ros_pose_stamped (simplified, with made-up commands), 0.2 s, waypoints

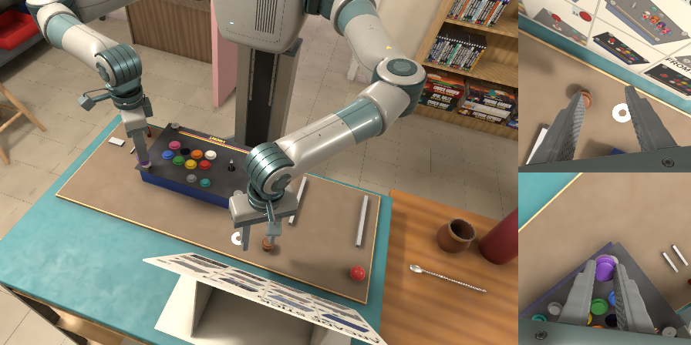R 632 -115 142, 1 0 -100, -73 -68 0, 23. L 747 246 111, 0 0 -100, 59 -81 0, 52. Base. Camera 1128 319 825, -62 -15 -77, -32 94 8
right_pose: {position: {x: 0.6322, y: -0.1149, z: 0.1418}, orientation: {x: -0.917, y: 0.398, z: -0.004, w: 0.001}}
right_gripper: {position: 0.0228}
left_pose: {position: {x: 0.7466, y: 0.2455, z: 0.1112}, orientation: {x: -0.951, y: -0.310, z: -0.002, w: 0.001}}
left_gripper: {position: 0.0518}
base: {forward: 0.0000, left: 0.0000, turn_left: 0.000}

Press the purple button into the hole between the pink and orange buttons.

right_pose: {position: {x: 0.5712, y: -0.0783, z: 0.1452}, orientation: {x: -0.903, y: 0.430, z: 0.001, w: -0.002}}
right_gripper: {position: 0.0000}
left_pose: {position: {x: 0.7467, y: 0.2454, z: 0.1111}, orientation: {x: -0.951, y: -0.310, z: -0.002, w: 0.001}}
base: {forward: 0.0001, left: 0.0002, turn_left: 0.000}
